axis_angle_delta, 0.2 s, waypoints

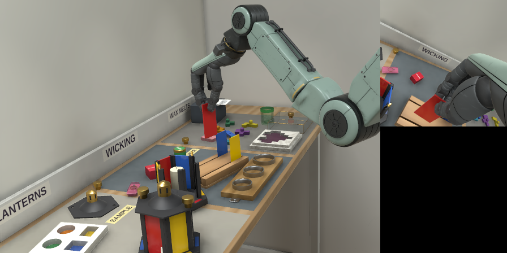R 749 50 233, 6 1 -100, 99 16 6, 0, tips 20 47 148, 30 64 150, 8 64 150, -14 52 67. Base. Camera -261 787 562, 79 -53 -29, -57 -82 -8

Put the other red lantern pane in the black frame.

position: -2.4 4.2 0.0; rotation: -0.12 0.09 -0.99 0.3; thumb: 0.1 1.3 -0.5; index: -0.1 -0.6 -0.3; middle: -0.1 -0.7 -0.3; ring: 0.0 0.0 0.0
base: 0.0 0.0 0.0
